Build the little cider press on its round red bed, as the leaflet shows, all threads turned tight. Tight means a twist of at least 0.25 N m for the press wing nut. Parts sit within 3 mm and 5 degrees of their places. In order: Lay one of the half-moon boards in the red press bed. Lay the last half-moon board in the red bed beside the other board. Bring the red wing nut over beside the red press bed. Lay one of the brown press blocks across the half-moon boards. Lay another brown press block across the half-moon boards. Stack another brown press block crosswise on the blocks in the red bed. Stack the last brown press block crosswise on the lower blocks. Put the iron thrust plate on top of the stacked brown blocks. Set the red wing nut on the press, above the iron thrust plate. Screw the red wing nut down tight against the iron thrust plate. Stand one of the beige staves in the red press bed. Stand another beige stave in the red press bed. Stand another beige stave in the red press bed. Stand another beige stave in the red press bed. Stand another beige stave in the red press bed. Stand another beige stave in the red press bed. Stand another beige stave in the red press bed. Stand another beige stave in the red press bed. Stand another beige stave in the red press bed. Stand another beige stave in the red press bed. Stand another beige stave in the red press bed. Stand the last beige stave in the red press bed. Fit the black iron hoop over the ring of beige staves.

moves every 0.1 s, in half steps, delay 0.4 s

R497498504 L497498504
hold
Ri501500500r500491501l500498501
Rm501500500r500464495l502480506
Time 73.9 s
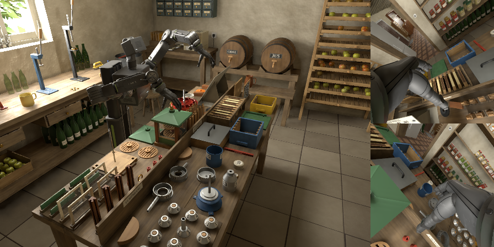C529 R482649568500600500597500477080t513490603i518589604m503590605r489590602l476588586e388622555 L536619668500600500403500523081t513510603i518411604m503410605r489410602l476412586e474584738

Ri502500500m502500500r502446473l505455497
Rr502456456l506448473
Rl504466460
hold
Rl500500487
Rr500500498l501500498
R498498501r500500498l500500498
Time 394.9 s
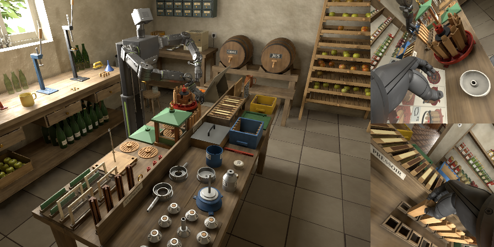C529 R527687674500600499591499458010t513526605i521548606m506550605r491535547l482535543e434625663 L527683786500600500498500600047t512491605i520432605m505431606r492466556l482467550e501608870

R480496638500484500500
R480496638500484500500
R480496635501484501500e545512543
R482496625501484499500e546506544
R483498603t505522491r500501499
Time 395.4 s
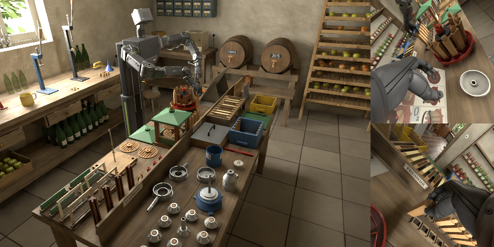C529 R524683699500600500595500467010t513526605i521548606m506550605r491535547l482535543e439625666 L527683786500600500498500600047t512491605i520432605m505431606r492466556l482467550e501608870

R487498577500490500500
R491498546
R493498522501496501500
R495498507
hold
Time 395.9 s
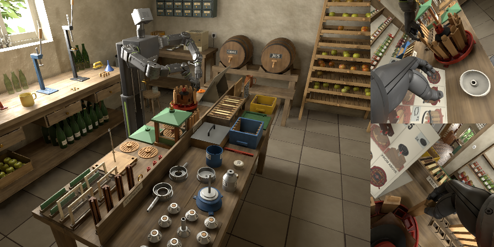C529 R521682724500600499597500477010t513526605i521548606m506550605r491536547l482535543e447627673 L527683786500600500498500600047t512491605i520432605m505431606r492466556l482467550e501608870

hold
hold
hold
R494500500501502499500
R492502500
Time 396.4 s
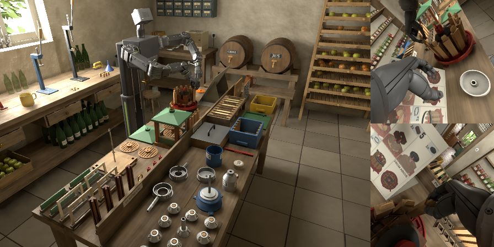C529 R520682730500600500598500480010t514526604i522549606m506550605r491536547l482535543e449627676 L527683786500600500498500600047t512491605i520432605m505431606r492466556l482467550e501608870

R490504498501504499500
R490504498501504499500
R490502498
hold
hold
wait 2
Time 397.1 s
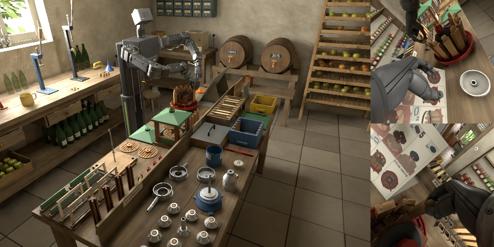C529 R519683730500600501598500478010t514526604i522549606m506550605r491536547l482535543e449628676 L527683786500600500498500600047t512491605i520432605m505431606r492466556l482467550e501608870

R499502499
R499504499
R499508499
R496512498
R496516498
R496522498
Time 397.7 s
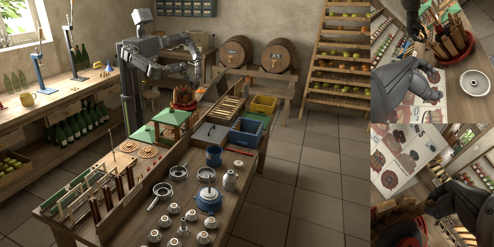C529 R519683730500600501597500478010t514526604i522549606m506550605r491536547l482535543e448628675 L527683786500600500498500600047t512491605i520432605m505431606r492466556l482467550e501608870

R496524498
R497522500
R497516500
R497510500
hold
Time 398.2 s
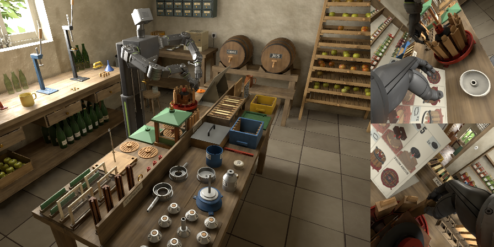C529 R519686730500600501597500478010t514526604i522549606m506550605r491536547l482535543e448630676 L527683786500600500498500600047t512491605i520432605m505431606r492466556l482467550e501608870

hold
hold
Rt501511497i498493498m499496499
Rt500500501i500499500m500499500
Rt500499500i500501500m500501500
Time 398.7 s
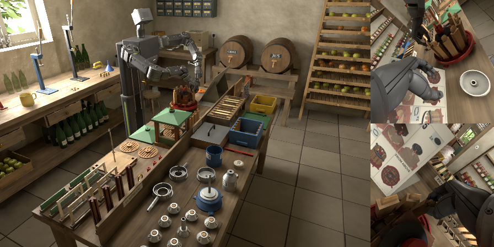C529 R519689730500600501597500478010t514526604i522549606m506550605r491536547l482535543e448632676 L527683786500600500498500600047t512491605i520432605m505431606r492466556l482467550e501608870

R497498500t500499500i500502500m500502500
R499492499t500499499i500503500m500503500
R499480499t500498500i500503500m500503500
R500464492t500494499i499508499m500506499r500499503l500499502
R501454483500502500500t499499500i499504499m500502500l501498503
R502458455500504500500t499496500i499506499m499505500r500498506l500498504e488468475
R503468427500508500500t499499500r500500504l500499502
R505486393500510500500i499503500r500500503l500500501
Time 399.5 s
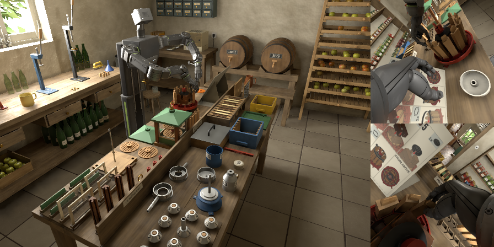C529 R519688730500600501597500478018t514523605i522553606m506553605r491536547l482535543e448631676 L527683786500600500498500600047t512491605i520432605m505431606r492466556l482467550e501608870

R504498369500512500500r500500502l501500501
R502508354499514499500m500501500
R502512349499514499500r500500502l500500501e447488457
R504512347499514499500l500500501
R504512344499516501500r500500501l500500501
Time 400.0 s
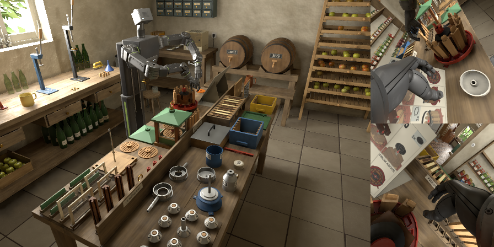C529 R520682718500600501596500474027t513519604i520560605m505559605r491535553l482533547e445627671 L527683786500600500498500600047t512491605i520432605m505431606r492466556l482467550e501608870

R502512346499516501500r500499501l500500501
R502512346499516501500l500500501
R502512351499514499500l501500501
R502512360499514499500l501500501e482494489
R502510384499512499500
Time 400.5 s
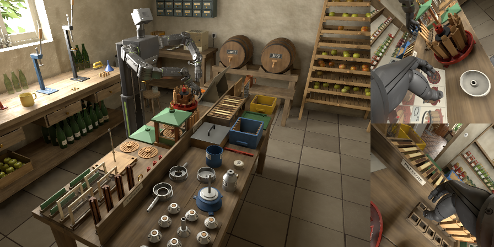C529 R521684689500600501594500465028t513519604i520560605m505560605r491534555l482533548e434625663 L527683786500600500498500600047t512491605i520432605m505431606r492466556l482467550e501608870

R501506412
R499502449
R497500473
hold
hold
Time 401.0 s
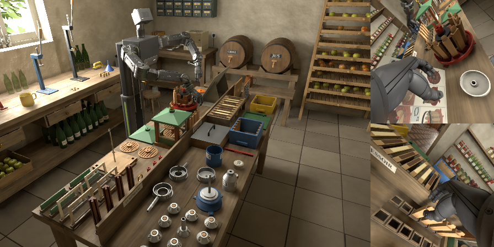C529 R522687662500600500590500456028t513519604i520560605m505560605r492534556l482533550e429624659 L527683786500600500498500600047t512491605i520432605m505431606r492466556l482467550e501608870

hold
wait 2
R499498501
R500498503
hold
hold
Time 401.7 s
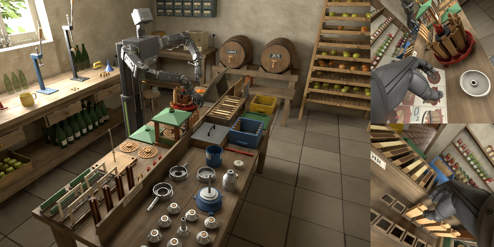C529 R522687657500600500589500455028t513519604i520560605m505560605r492534556l482533550e428624659 L527683786500600500498500600047t512491605i520432605m505431606r492466556l482467550e501608870

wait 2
R497504503500502500500
R497512503
R497526503
R496536501t500502500i500497500m500497500
R496542501t500504500i500495500m500495500
R497544500t500504500i500495500m500495500
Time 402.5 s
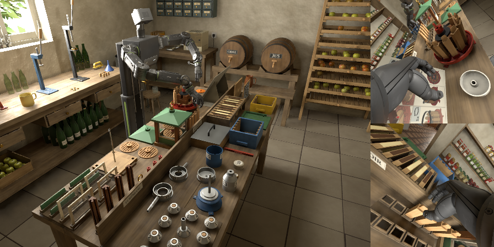C529 R523687658500600500589500455028t513519604i520560605m505560605r492534556l482533550e429624659 L527683786500600500498500600047t512491605i520432605m505431606r492466556l482467550e501608870

R497538500t500504500i500495500m500495500
R497528500t500504500i500495500m500495500
R497516500i500495500m500495500
Rt499503500i500495500m500495500
Rt499500500i500498500m500499500
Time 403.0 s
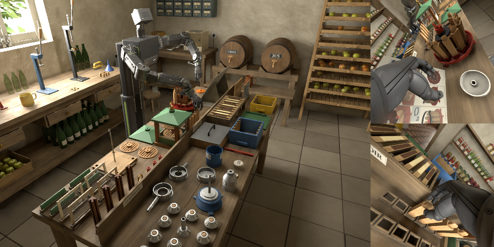C529 R523694658500600500589500455021t513522604i520556605m505556605r492534556l482533550e429627660 L527683786500600500498500600047t512491605i520432605m505431606r492466556l482467550e501608870

Rt500508498i499497499m500497499r500500499
Rt502517494i499494497m500494496r500500497l500500498
Rt503522492i498491496m500491495
hold
Ri498489496m499490496r500500498l501500498
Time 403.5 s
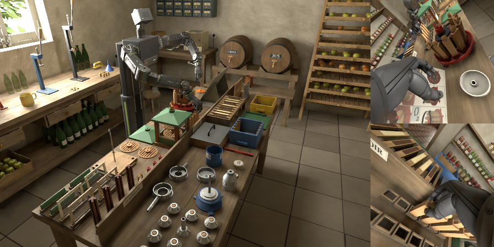C529 R523697658500600500589500455014t513524605i520550606m505550606r492534556l482533550e430629661 L527683786500600500498500600047t512491605i520432605m505431606r492466556l482467550e501608870

Rt502519493r500500498
Rr500500498l501501498
hold
Rr500500498l500500498
hold
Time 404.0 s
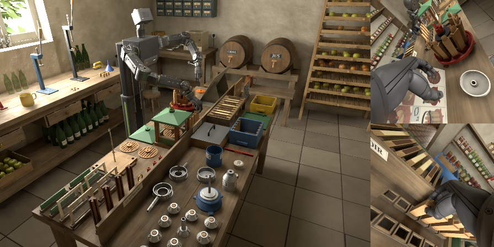C529 R523698658500600500589500455011t513527604i519550605m506550605r492533552l482533547e430629661 L527683786500600500498500600047t512491605i520432605m505431606r492466556l482467550e501608870

hold
Ri499490497r500501498l500501499
hold
R494498500
hold
hold
R497500500r500501499l500501499
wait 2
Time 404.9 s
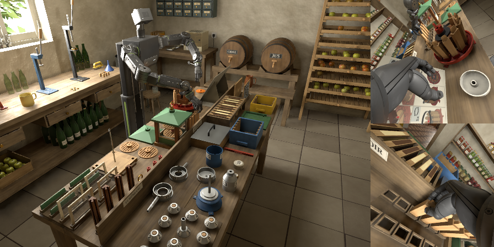C529 R523697658500600500589500455011t513526604i520550605m505550605r492534548l482534544e430629661 L527683786500600500498500600047t512491605i520432605m505431606r492466556l482467550e501608870

R497492500
R499484501
R497468506r499501499
R495454513500502500500
R493442531500504500500e498472491
R491434552500508500500e502472493
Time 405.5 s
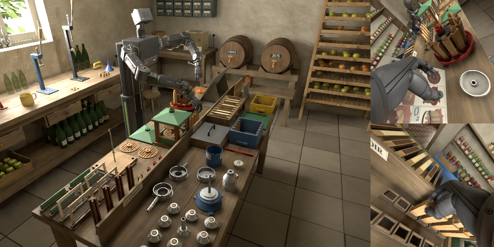C529 R522697658500600500589500455011t513526604i520550605m505550605r492535547l482535543e430629661 L527683786500600500498500600047t512491605i520432605m505431606r492466556l482467550e501608870

R490440580500510500500e509474498
R486450603500514500500
R484466621500514500500
R482480631500516500500
R482490637500516500500e546506529
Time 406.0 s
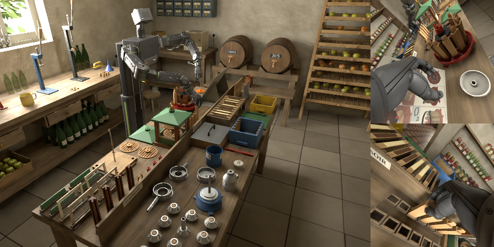C529 R522688663500600500588500452011t513526604i520550605m505550605r491536547l482535543e429625660 L527683786500600500498500600047t512491605i520432605m505431606r492466556l482467550e501608870

R483494638500516500500e561488537
R481496639501516501500e572468543
R480496638501514501500e580454551
R480496632501514501500e588440563
R481496624500514500500e585434569
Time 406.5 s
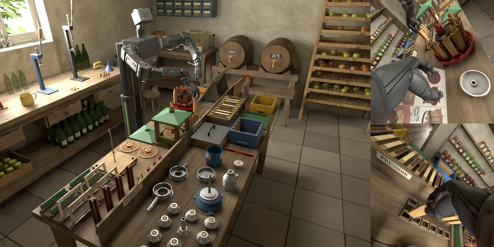C529 R519683686500600500583500444011t513526604i520550605m505550605r491536547l482535543e433624662 L527683786500600500498500600047t512491605i520432605m505431606r492466556l482467550e501608870

R484496601500512500500e574440568 Le500498497
R487496574500510500500e554452556
R491496544e532466535
Le504498496
hold
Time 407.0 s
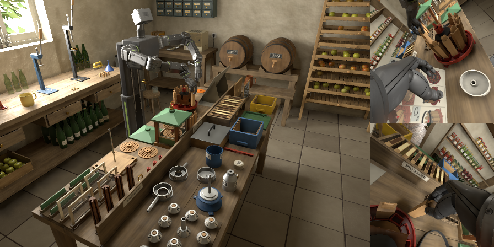C529 R516682713500600500577500436011t513526604i520550605m505550605r491536547l482535543e448616672 L527683786500600500498500600047t512491605i520432605m505431606r492466556l482467550e501608870

hold
hold
hold
R496500501
R494500503e506494503
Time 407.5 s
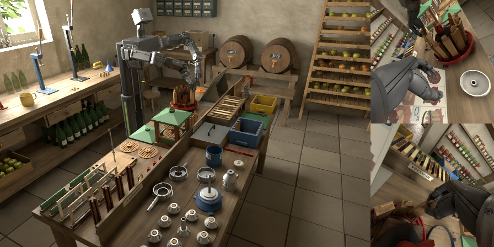C529 R515682720500600500575500433011t513526604i520550605m505550605r491536547l482535543e455609679 L527683786500600500498500600047t512491605i520432605m505431606r492466556l482467550e501608870

R493502504501498499500e503492503
R491502505e504486504
R491504505e504484507 Le504496496
R493502504501498499500e507480510
R494502503
hold
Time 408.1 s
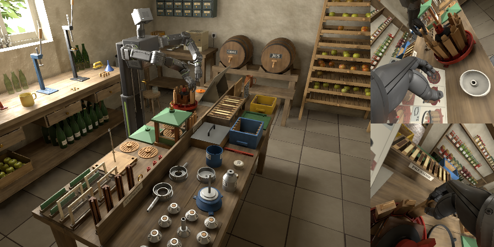C529 R515682721500600500575500434011t513526604i520550605m505550605r491536547l482535543e455608680 L527683786500600500498500600047t512491605i520432605m505431606r492466556l482467550e501608870

hold
hold
hold
hold
hold
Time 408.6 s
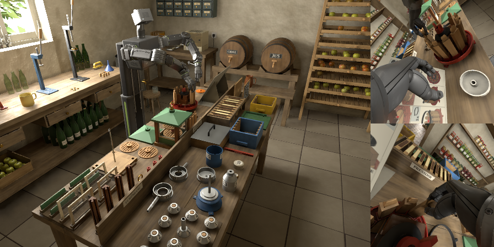C529 R514683721501600501575500434011t513526604i520550605m505550605r491536547l482535543e456605681 L527683786500600500498500600047t512491605i520432605m505431606r492466556l482467550e501608870

R497500497e505490509
R497502497e507484510
R497506497e507484510
R497510497e507492510
R497516497
R497520497
R499524499
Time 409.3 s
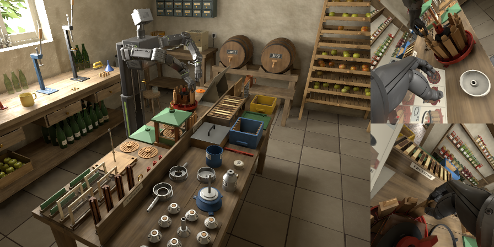C529 R514683721501600501575500434011t513526604i520550605m505550605r491536547l482535543e457604681 L527683786500600500498500600047t512491605i520432605m505431606r492466556l482467550e501608870

R497522500
R497518500
hold
hold
hold
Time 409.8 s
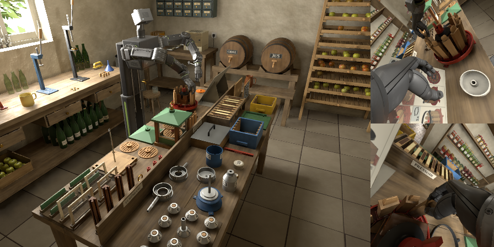C529 R514687721501600501576500434011t513526604i520550605m505550605r491536547l482535543e457604682 L527683786500600500498500600047t512491605i520432605m505431606r492466556l482467550e501608870

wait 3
R497500497
hold
hold
Rt501510497i499495498m500495498
Rt500499500i500499500m500499500
Ri500501500m500501500
Rt500499500i500502500m500502500
R497492497t500499500i500503500m500503500
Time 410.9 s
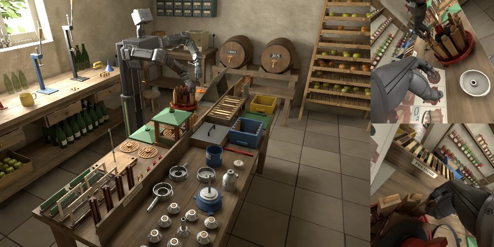C529 R514689721501600501576500434011t513526604i520550605m505550605r491536547l482535543e458606683 L527683786500600500498500600047t512491605i520432605m505431606r492466556l482467550e501608870

R497482497t500498500i500503500m500503500
R499464493t500495500i500506500m500506500r500499503l500499503
R500450489t500498500i500503500m500503500
R501442469500498500500t500496500i500505500m500505500r500499506l501498505e480458478
R502440446500494500500t500498500r500499503l500500503
R501452415500492500500m500503500
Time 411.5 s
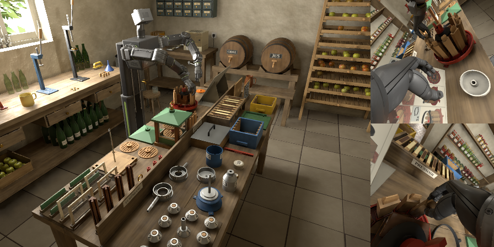C529 R514688721501600501575500434017t513523604i520553606m505553605r491536547l482535543e458605682 L527683786500600500498500600047t512491605i520432605m505431606r492466556l482467550e501608870

R502468392500490500500r500500502l500500501
R502488376500488500500e437490438
R501506368500486500500e439500442
R500516364500486500500r500500502l500500501e437518444
R502522363499486499500e436534445
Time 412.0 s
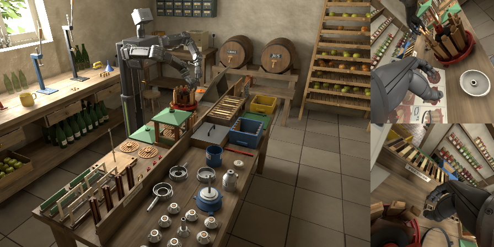C529 R515679714501600501577500436027t513519604i520559606m505559605r491534552l481534548e453598677 L527683786500600500498500600047t512491605i520432605m505431606r492466556l482467550e501607870

R500524361497488500500e440536452
R500526358497488500500l501500501e449532462
R500524361497488500500e450536467
R502526363499486499500
R500524367499488499500l500499500
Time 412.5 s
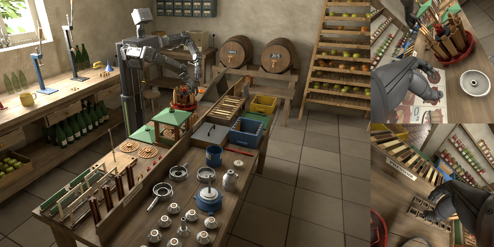C529 R516679689500600501582501443028t513519604i520559606m505560605r491534555l481534549e440599665 L527683786500600500498500600047t512491605i520432605m505431606r492466556l482467550e501607870

R500524373499488499500
R499518395499490499500
R499512422499492499500
R501506453
hold
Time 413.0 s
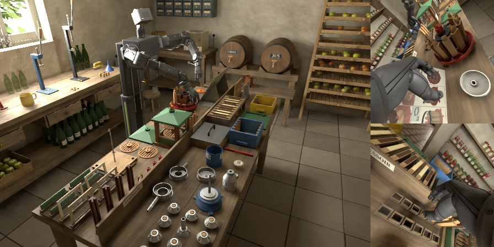C529 R517684663500600501587501451028t513519604i520559606m505560605r491534555l482533550e431605658 L527683786500600500498500600047t512491605i520432605m505431606r492466556l482467550e501607870

R498500491
hold
R497498500
hold
hold
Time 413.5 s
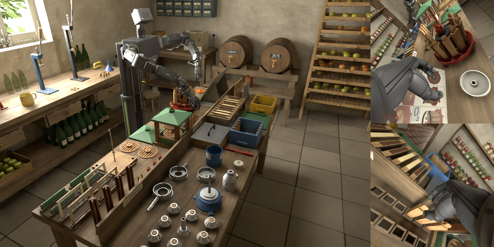C529 R517687648500600500589500455028t513519604i520559606m505560605r491534555l482533550e429608658 L527683786500600500498500600047t512491605i520432605m505431606r492466556l482467550e501607870

hold
hold
R498498504
hold
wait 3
R497506500
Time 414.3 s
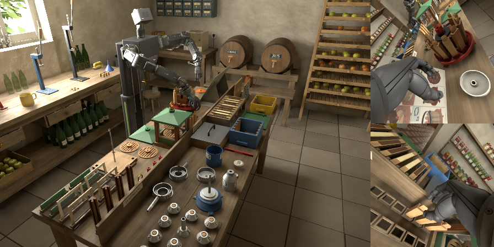C529 R517687648500600500589500455028t513519604i520559606m505560605r491534555l482533550e429608658 L527683786500600500498500600047t512491605i520432605m505431606r492466556l482467550e501607870

R497512500
R497526500
R499534501t500502500i500496500m500497500
R497542503t500505500i500494500m500495500
R497544503i500494500m500495500e518522511
R497538503t500504500i500494500m500494500
R497528500t500504500i500494500m500494500
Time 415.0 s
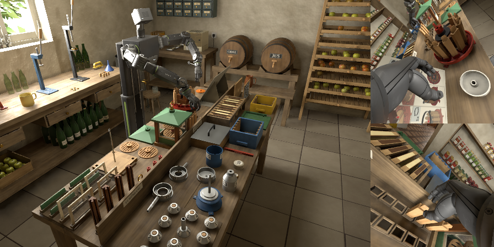C529 R517689648500600500589500455028t513519604i520559606m505560605r491534555l482533550e429609658 L527683786500600500498500600047t512491605i520432605m505431606r492466556l482467550e501607870

R497516500i500494500m500494500
Rt500501500m500494500
Rt500504499i500497499m500498499
R497502500500502500500t501513496i499494497m499496497r500500498l501500499
Rt502521493i498491496m499493496l501500498
